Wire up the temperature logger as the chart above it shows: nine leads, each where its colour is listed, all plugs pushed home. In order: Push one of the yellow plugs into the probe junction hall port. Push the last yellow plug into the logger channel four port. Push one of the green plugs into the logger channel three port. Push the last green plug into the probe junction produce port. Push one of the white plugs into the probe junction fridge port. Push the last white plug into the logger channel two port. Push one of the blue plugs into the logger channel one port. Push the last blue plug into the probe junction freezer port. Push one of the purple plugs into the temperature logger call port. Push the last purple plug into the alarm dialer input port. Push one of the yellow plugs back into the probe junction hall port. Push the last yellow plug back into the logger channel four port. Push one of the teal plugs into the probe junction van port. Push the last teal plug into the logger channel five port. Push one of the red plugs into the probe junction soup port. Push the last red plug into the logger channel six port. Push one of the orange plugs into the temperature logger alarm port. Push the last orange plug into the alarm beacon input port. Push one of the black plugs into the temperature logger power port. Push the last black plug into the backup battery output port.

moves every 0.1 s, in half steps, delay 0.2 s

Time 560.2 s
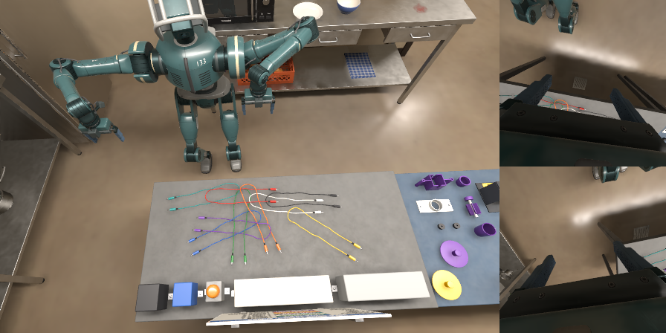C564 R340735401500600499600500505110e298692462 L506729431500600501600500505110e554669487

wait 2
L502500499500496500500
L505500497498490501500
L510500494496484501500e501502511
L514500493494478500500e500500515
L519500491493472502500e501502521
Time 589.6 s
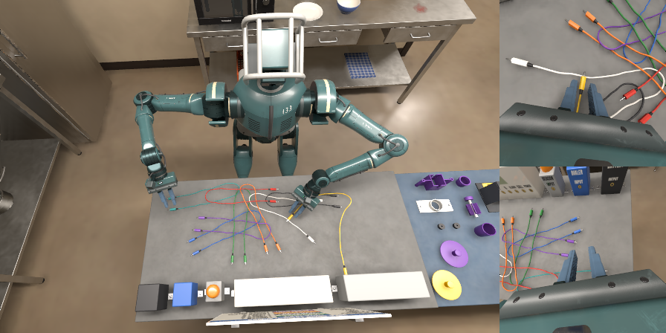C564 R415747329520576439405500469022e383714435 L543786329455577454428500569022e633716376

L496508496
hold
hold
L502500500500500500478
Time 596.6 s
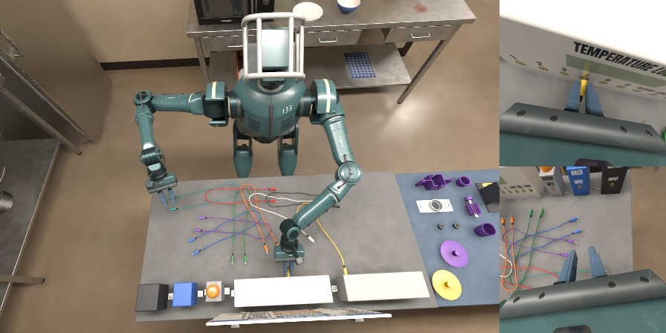C564 R415747330520576439405500469022e383714435 L534780267503576436400500495011e588720349

L502496474
L504496474
hold
L502500490
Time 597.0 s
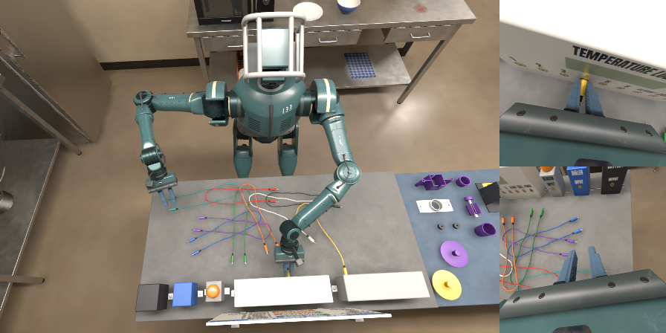C564 R415747330520576438405500469022e383714435 L534779266503578437400500495011e587719349

L502502500496498500500e504494500
hold
L502502500
hold
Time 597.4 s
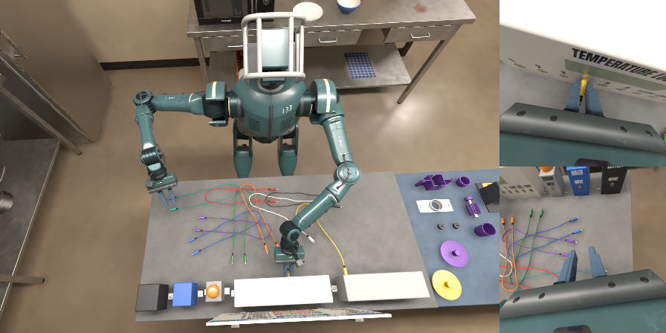C564 R415747329520576439405500469022e383714435 L534780266503577436400500495011e587719349

hold
L502502500500500500511
hold
hold
hold
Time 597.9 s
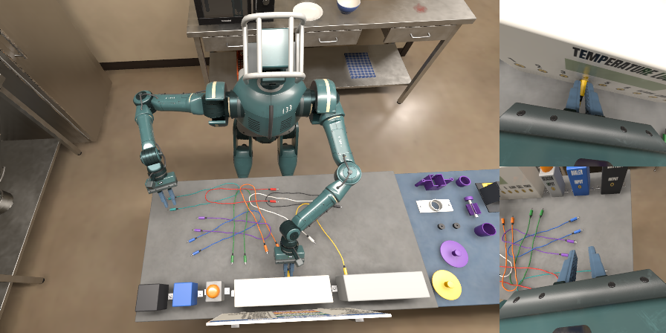C564 R415747330520576439405500469022e383714435 L534780266503577436400500495016e588719349

L496486510
L494466528
L483450554
L467446584500502500500
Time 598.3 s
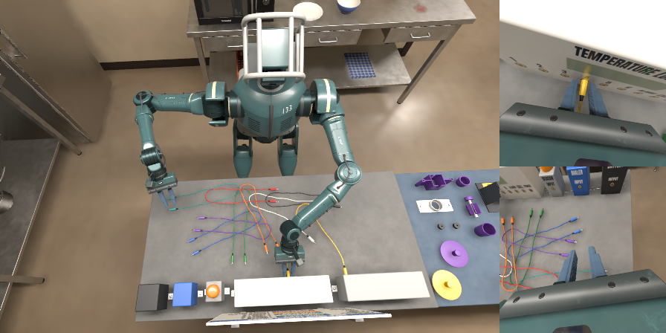C564 R415747329520576439405500469022e383714435 L534778267504577436400500494022e590717349

L451458604500504500500
L441476613
L437494611502502498500e478498494
L437506603502504498500e466500492
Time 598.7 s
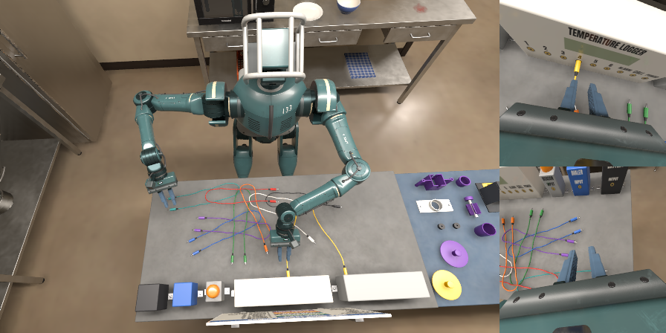C564 R415747330520576439405500469022e383714435 L526768285502576435400500496022e593714350

L447516581
L459524554
L476522528
L490512510
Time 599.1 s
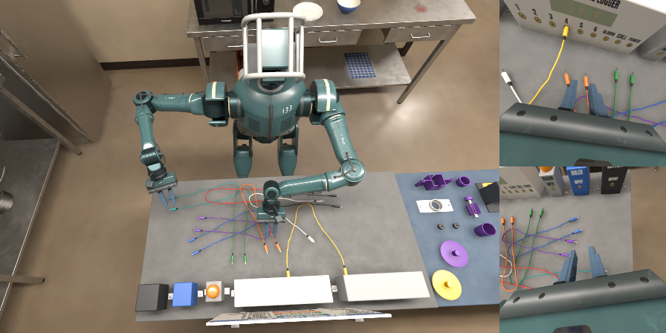C564 R415747330520576439405500469022e383714435 L515770304502576435400500498022e587715348

hold
L500500500500502500500
L500500500
hold
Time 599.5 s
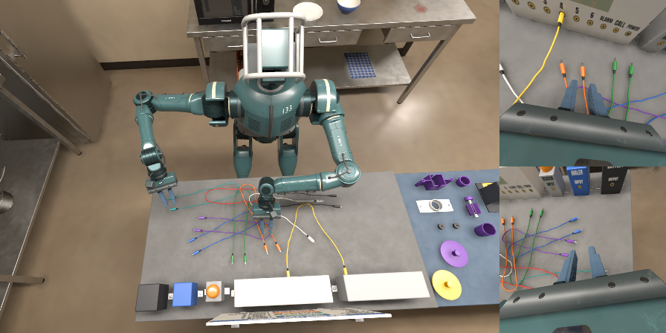C564 R415747330520576439405500469022e383714435 L512772307502576435400500498022e586716348

B500498500
B502493501
B506485503
B509478505
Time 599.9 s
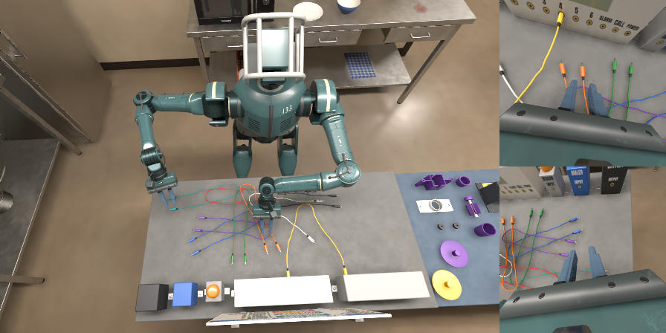C564 R415747329520576439405500469022e382714435 L512772306501576435400500499022e585716348

B511472506
B512468506
B513467506
B512467506
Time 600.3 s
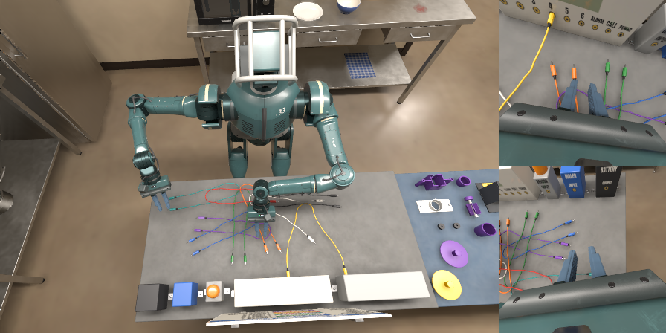C564 R406747324521576439405500468022e371714428 L504772302502576435400500497022e575716345

B512469506
B510474506
B508480504
B505487503
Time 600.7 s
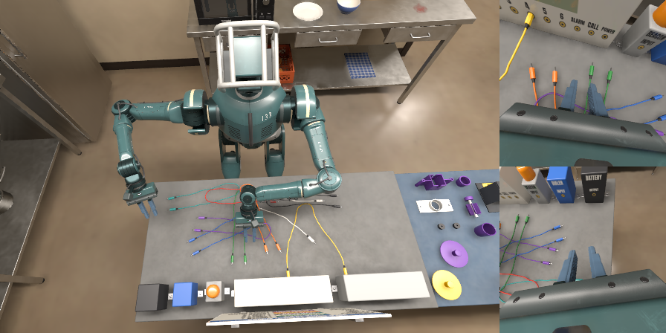C564 R394747317522576439406500466022e358714420 L493772297503576436400500496022e564716341

hold
hold
hold
L501516484 B500499500
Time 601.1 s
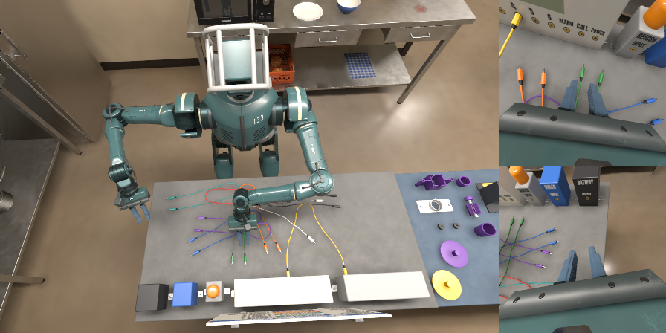C564 R391747314522576440406500466022e355714418 L489772295504576436400501495022e561716339

L502534468
L502548458500498500500
L502550456
L502550460
